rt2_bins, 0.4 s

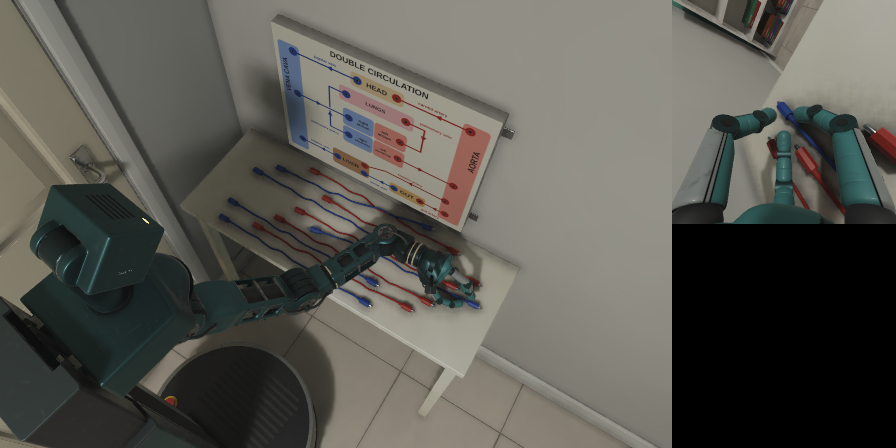R 602 -363 31, 13 -81 -57, -9 57 -82, 26, tips 0 -19 153, 19 11 153, -19 11 153. Base. Camera 30 -455 1262, 37 33 -87, 64 -76 -2

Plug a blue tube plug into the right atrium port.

0 130 120 118 128 128 128 226 128 130 128 125 126 128 131 126 128 128 128 128
